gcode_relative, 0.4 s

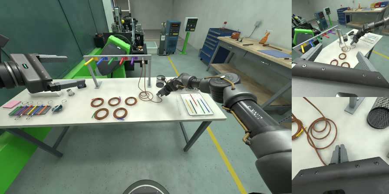R 772 -136 881, 43 45 -79, 72 -69 0, 4. L 465 249 1276, 76 -57 -31, -65 -65 -40, 110. Camera 133 -3 1442, 73 -3 -68, -4 -100 0

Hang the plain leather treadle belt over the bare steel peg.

T1 G91 G1 X26.4 Y31.1 Z-10.3 A3.8 B-3.4 C0.1 S0.0
T2 G91 G1 X0.0 Y0.1 Z0.0
